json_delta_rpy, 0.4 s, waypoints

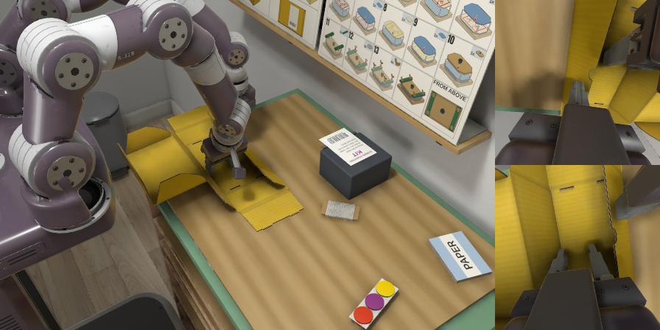R 407 -43 28, 1 43 -90, 100 -1 0, 43. L 485 16 58, -8 0 -100, -100 2 8, 0. Base. Camera 44 -857 814, 35 66 -67, 85 -52 -6

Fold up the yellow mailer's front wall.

{"right": {"position": {"x": -1.3, "y": 0.3, "z": -8.7}, "rotation": {"roll": -0.3, "pitch": 0.0, "yaw": 0.1}}, "left": {"position": {"x": -6.3, "y": 0.3, "z": -8.7}, "rotation": {"roll": 0.0, "pitch": 0.8, "yaw": 0.0}}, "base": {"forward": 0.3, "left": 0.0, "turn_left": 0.0}}
